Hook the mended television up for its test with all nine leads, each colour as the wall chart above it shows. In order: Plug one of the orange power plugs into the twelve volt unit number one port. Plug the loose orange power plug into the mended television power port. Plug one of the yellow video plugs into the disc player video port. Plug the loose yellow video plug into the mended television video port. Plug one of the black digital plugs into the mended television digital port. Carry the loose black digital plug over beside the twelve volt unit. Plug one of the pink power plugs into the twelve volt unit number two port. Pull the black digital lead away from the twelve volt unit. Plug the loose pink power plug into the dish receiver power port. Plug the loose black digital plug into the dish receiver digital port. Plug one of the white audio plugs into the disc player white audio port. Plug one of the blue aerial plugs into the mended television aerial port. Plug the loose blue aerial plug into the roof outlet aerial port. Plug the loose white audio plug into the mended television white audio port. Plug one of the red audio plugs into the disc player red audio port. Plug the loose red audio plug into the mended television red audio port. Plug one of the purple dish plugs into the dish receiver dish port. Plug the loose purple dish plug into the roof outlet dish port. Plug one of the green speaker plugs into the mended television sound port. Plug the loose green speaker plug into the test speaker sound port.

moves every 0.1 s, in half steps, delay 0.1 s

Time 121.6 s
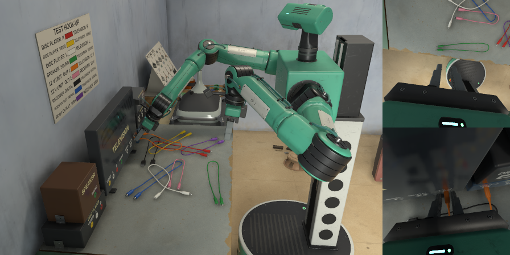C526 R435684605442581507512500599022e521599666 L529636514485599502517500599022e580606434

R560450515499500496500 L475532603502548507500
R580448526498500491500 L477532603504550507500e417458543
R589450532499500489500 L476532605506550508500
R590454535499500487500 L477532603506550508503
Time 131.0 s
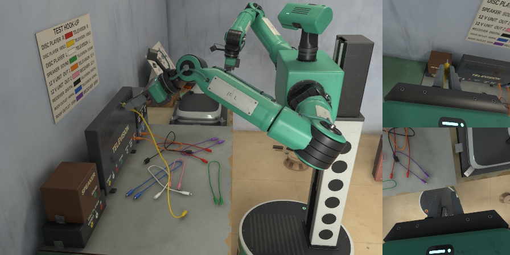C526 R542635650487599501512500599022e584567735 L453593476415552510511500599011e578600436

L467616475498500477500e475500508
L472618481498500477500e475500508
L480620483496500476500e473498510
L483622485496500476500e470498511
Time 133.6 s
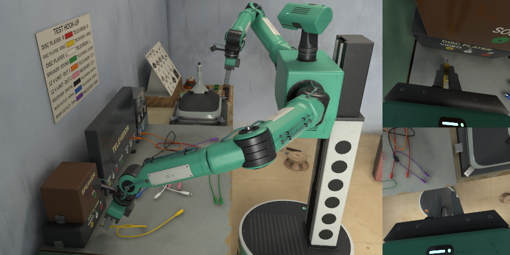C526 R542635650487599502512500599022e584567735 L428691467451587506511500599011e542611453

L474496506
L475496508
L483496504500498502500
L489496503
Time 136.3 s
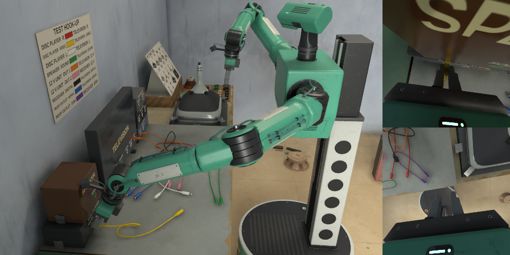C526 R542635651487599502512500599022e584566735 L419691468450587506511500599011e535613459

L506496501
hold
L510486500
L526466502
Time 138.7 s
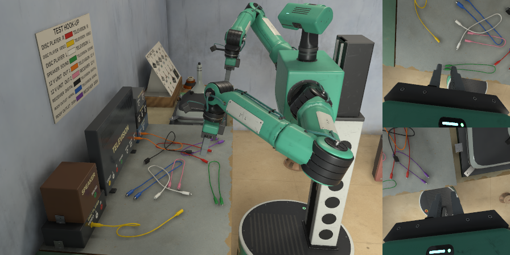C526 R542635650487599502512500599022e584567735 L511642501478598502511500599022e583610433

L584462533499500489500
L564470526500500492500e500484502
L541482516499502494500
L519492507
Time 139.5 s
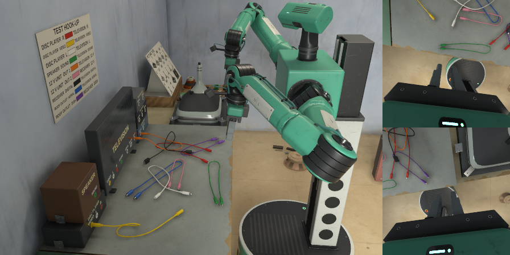C526 R542635651487599502512500599022e584566735 L531634509486599501511500599022e584608433

L470532487501526504500
L461540482502542507500
L457544483504556509500
L457544483505564512500
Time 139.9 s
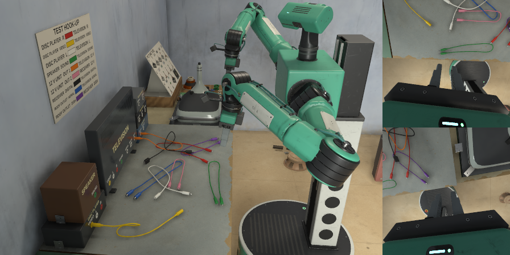C526 R542635651487599501512500599022e584566735 L525640506484599506529500596022e587612432

L459544484505564512503
L459544482506564510500
L457544483508564508500e506512499
L457544483508564508500e498506501
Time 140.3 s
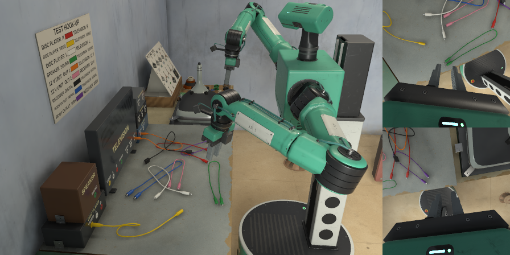C526 R542635650486599501512500599022e584566735 L515650502482597519571499571025e592616431

L459544484509564506500
L459544484511564505500
L459544484511564505503
L461544484509564504500e450474510
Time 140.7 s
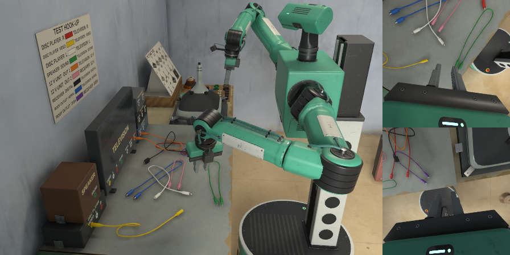C526 R542635650486599501512500599022e584567735 L505660498491594533596499529025e589616432

Re498494500 L461546484510564502500e438466516
L461548484510564500500e427472521
L463546483511564499500
L465548485511562497500
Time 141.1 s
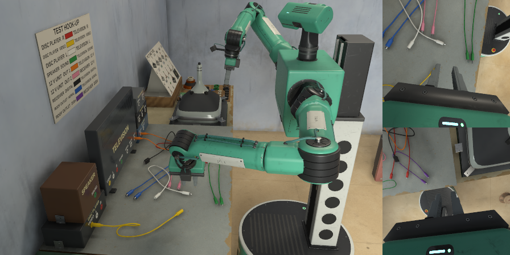C526 R542635650487599502512500599022e584566735 L496671494509591541598499480028e576610435

L466548487509560498500
L476540490507550498500
L485528494505536497500
L495512497502518500500
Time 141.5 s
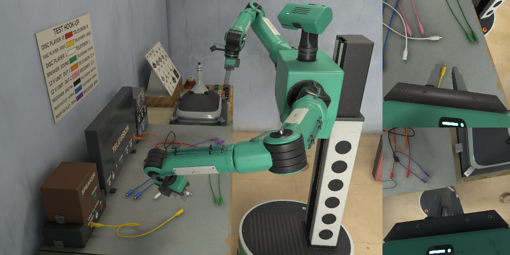C526 R542635650487599502512500599022e584566735 L488682491530587540580500441028e558608443

hold
hold
L501498502500500500500
hold
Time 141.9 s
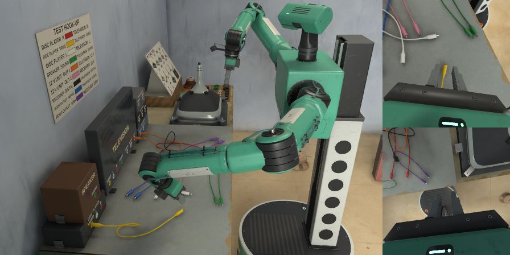C526 R542635650486599502512500599022e584566735 L488683490533586538575500434028e555609444

L501502502
L502522500498502500500
L502546500498504500500
L502554500e481510512
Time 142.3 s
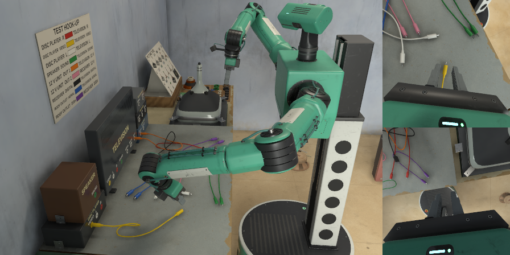C526 R542635651487599501512500599022e584566735 L487686491534586537575500434028e554609445

L502548500500502500500e481508512
L502532500
L502520500
L502508500
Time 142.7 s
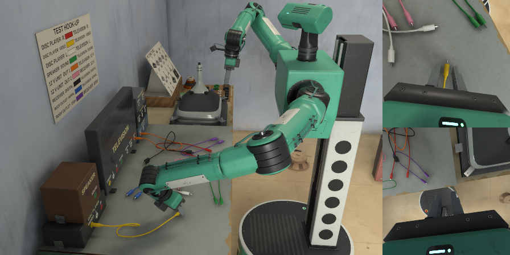C526 R542635650487599502512500599022e584566735 L487696490535586537574499432028e550612447

hold
hold
L502502500500500500473
hold
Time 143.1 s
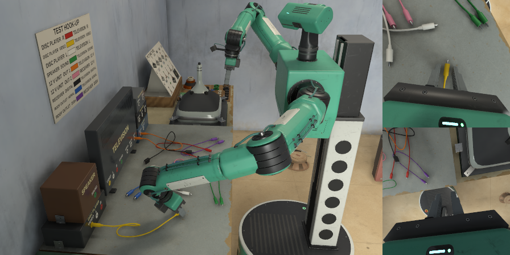C526 R542635651486599501512500599022e584566735 L487697490534586537574500432027e550612447

hold
hold
hold
hold
L502478500498496500500
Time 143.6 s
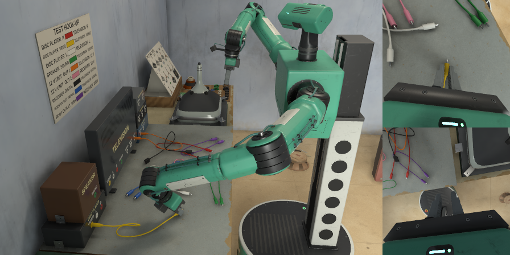C526 R542635651487599501512500599022e584566735 L487697491534586537574500432010e550612447

L497450503498488500500
L487428509500470502500
L480422514500454502500e529478484
L473426516500444500500
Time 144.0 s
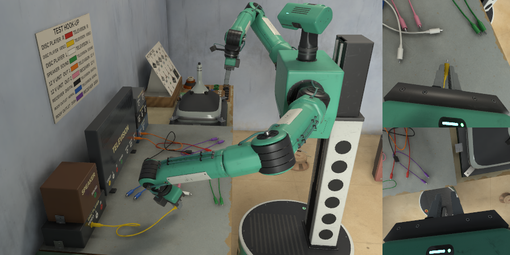C526 R542635650487599502512500599022e584566735 L486688491529587540581500441010e554610445

L469434519500442500500
L461442523500440500500
L454448526500440500500
L448454528500440500500e497484503
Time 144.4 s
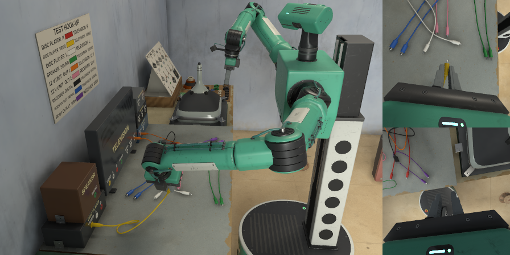C526 R542635650487599502512500599022e584566735 L478674495510587548598499481010e560607442

L445466532500440500500e490480508
L440476533500440502500e483480512
L438486534500440502500e475480517
L438496534500438500500
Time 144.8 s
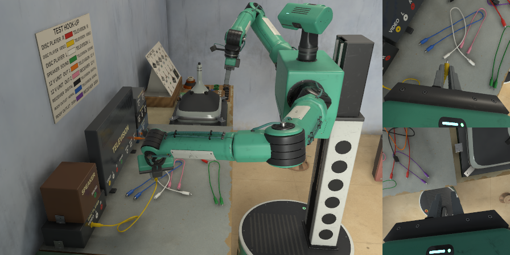C526 R542635650487599502512500599022e584566735 L466667501487587547596499527010e558603443

L437506532500438500500e461496523
L439516530500440502500e456496528
L441524529500440502500e453492534
L442530527500440500500e447500538
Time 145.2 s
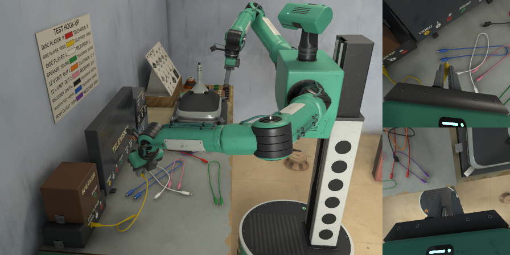C526 R542635650487599502512500599022e584566735 L451668508467587536574499567010e551601448

L447538524500440500500e441502545
L452544521498440500500e443506548
L456546518498442500500e442510552
L467540510500452500500
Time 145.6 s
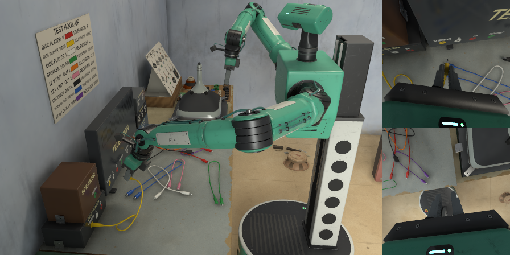C526 R542635651487599502512500599022e584566735 L439677513455587518537500593010e539601457

L480528505500466500500
L491512502500482502500
L500502502
L504498501500500500500
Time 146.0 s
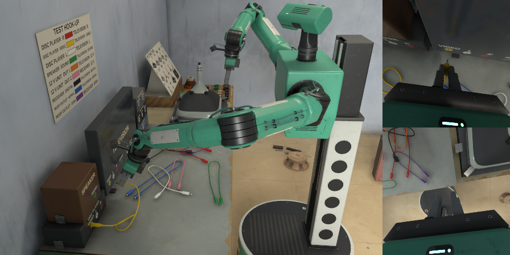C526 R542635651487599501512500599022e584566735 L433684515452587505511500599010e532602464

hold
L500496500
L487496501
L477496502
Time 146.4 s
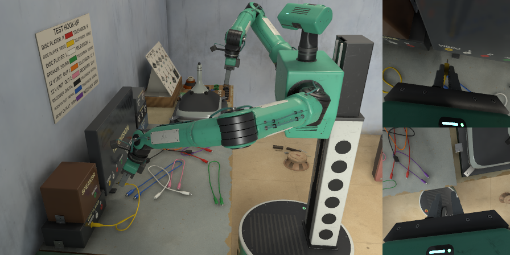C526 R542635651487599501512500599022e584566735 L433684515452587505511500599010e532602464

L479496503
L487498501
L491498502
L489496501
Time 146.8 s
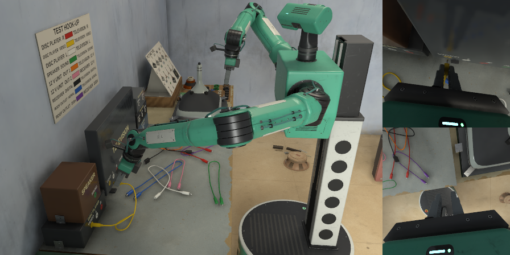C526 R542635651487599501512500599022e584566735 L428683515452587505511500599010e529603466

L489496501
L491496504
L493498502
L496498501501500502500
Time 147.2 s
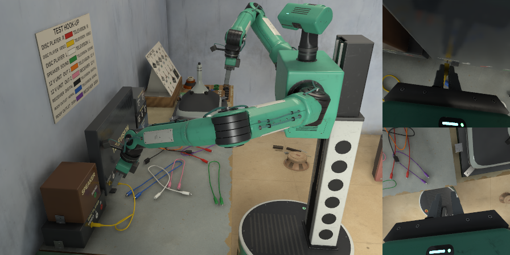C526 R542635651486599501512500599022e584566735 L426683515452588505511500599010e528604468

L496498501
hold
hold
L491498502
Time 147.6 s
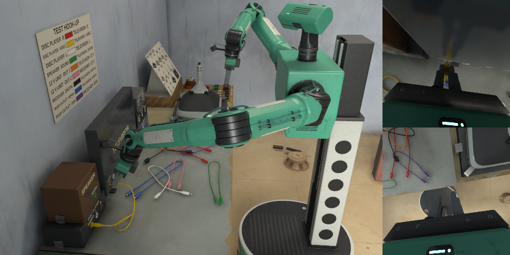C526 R542635651486599501512500599022e584566735 L426683515452588505511500599010e528604468

L485498502
L483498504
L481498503
L485498502
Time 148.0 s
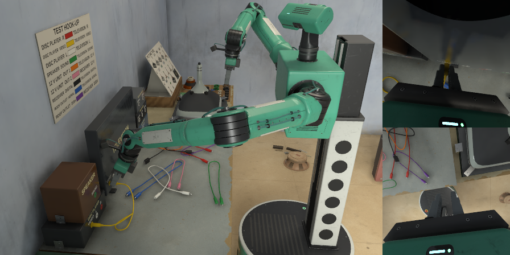C526 R542635651486599501512500599022e584566735 L425683516453588505511500599010e527604469

hold
L491498502
L496498501
L502498500
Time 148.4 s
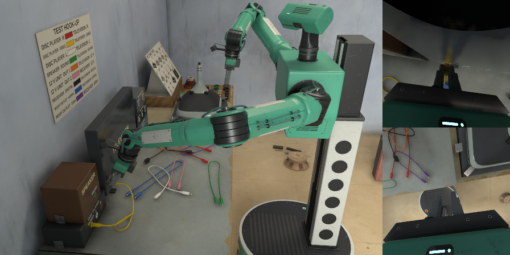C526 R542635651486599501512500599022e584566735 L425683516453588505511500599010e527604469

L504498501e502494499
L506498501
hold
hold
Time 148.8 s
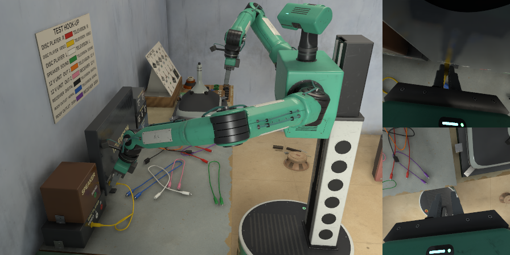C526 R542635651487599501512500599022e584566735 L425683516451587505511500599010e527603469

L504498501500500498512
hold
hold
hold
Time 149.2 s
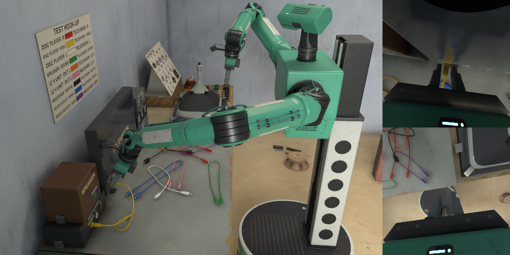C526 R542635651487599501512500599022e584566735 L425683516452588506511500599022e527603469

L509486504
L525464508
L538454528500488502500
L545462559500468502503
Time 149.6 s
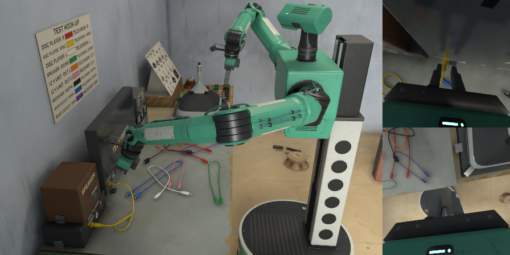C526 R542635651487599501512500599022e584566735 L428679517452587505509499600022e529602467

L544478587500454500506e466466553
L542490597498448500500e452468577
L540498598498446500504e446478592
L538502598500446500500e447490598
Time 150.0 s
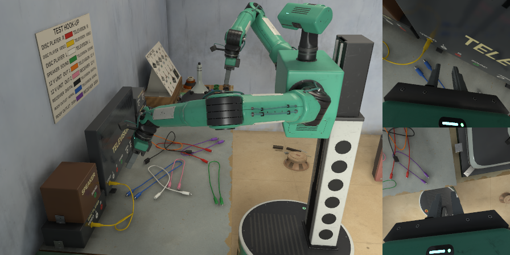C526 R542635651487599501512500599022e584566735 L438675536453587487475500597032e524594476

L536508597500446500503e449500607
L536512597500446500500e451508616
L533518599500446500500e459514618
L531524598500446502500e464526621
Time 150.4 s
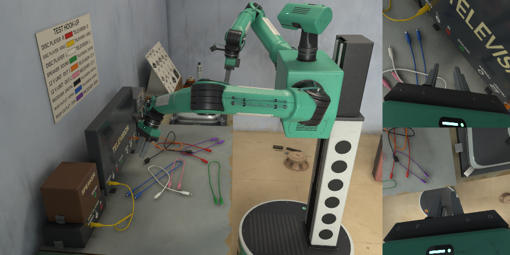C526 R542635651487599501512500599022e584566735 L445677558462587469438501579035e513593499

L529526583500452502500e474532607
L524524562500464500500e484528581
L516516535502478500500
L507506512
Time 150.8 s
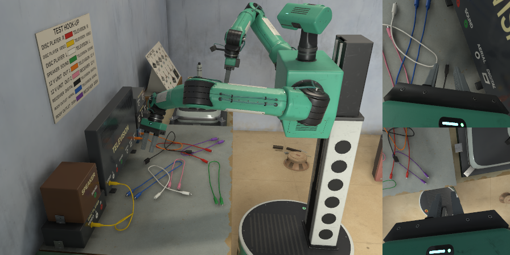C526 R542635651487599501512500599022e584566735 L450683574473587458416501555035e507599521

L502500499500498500500
L500498498
hold
L495508497500500500496
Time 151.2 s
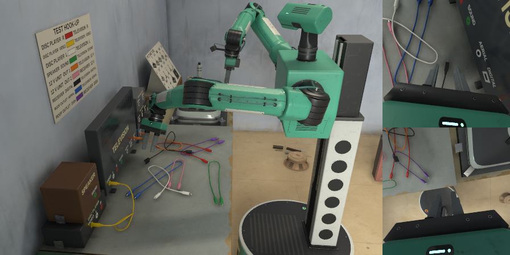C526 R542635651487599501512500599022e584566735 L450683575474587457415501553035e506600524

L483526492
L482536491500500502496
L489534493
L495526497
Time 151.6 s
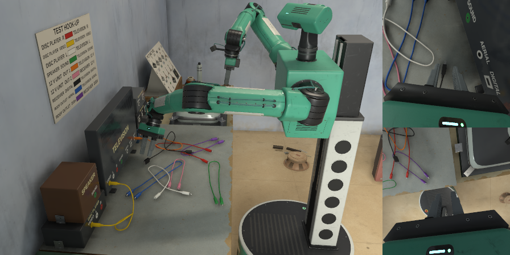C526 R542635651487599501512500599022e584566735 L447689574474586457415500553030e506603525

L498520500
L498512501
L493502502
L491496504
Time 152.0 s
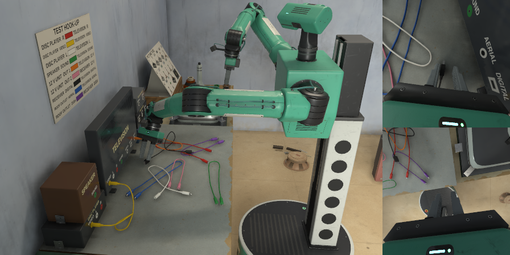C526 R542635651487599501512500599022e584566735 L446693574474586457415500553030e505607526

L492494506
L492494506
L491496504
L495488503502500500503
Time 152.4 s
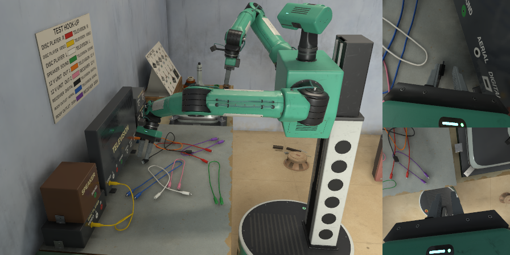C526 R542635651487599501512500599022e584566735 L444693576474586457415500553030e505608528

L502474500e501482502
L507462496500500500503
L512454495
L509464496
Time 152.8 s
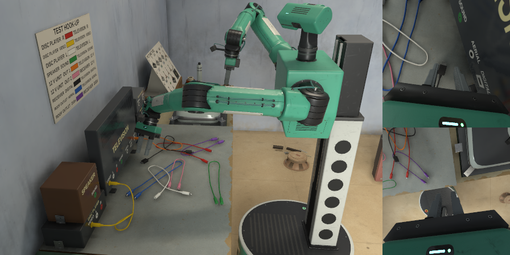C526 R542635651487599501512500599022e584566735 L444687576474586457415500553036e505604528

L505482497
hold
hold
hold
hold
